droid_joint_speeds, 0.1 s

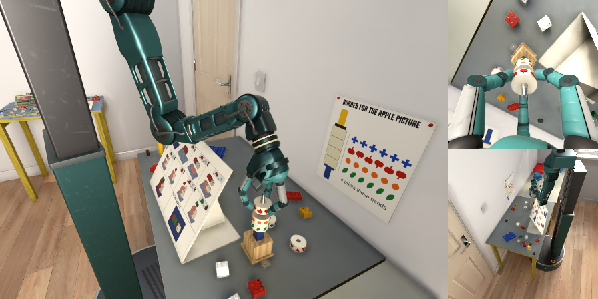R joints 65 10 108 -18 -82 -155, 219 -380 920, 0 0 -100, 6 100 0, 42, tips 0 -28 152, 26 15 152, -26 15 152. Torso joints 753. Base. Camera -137 -653 1304, 56 69 -47, 78 -62 2

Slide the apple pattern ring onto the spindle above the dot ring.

[0.01, -0.05, -0.13, -0.01, 0.17, 0.05, 0.81, 0.000, 0.000, 0.000, 0.000, 0.000, 0.000, 0.000, 0.000, 0.000, 0.000, 0.000, 0.000, 0.00]
